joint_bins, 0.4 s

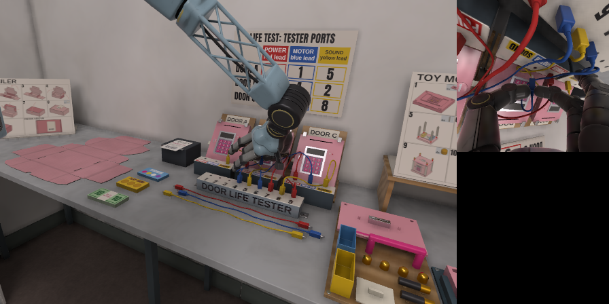R joints -61 73 -47 90 -65 -65 -34, 707 545 98, 9 67 -74, -99 13 0, 5, tips 0 -16 158, 30 88 178, 0 12 160, -30 95 176. Torso joints 590. Base. Camera 375 -188 402, 27 90 -34, 96 -27 5

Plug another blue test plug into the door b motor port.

122 124 131 142 144 141 131 0 128 128 128 128 128 128 128 128 128 128 128 128 128 128 128 128
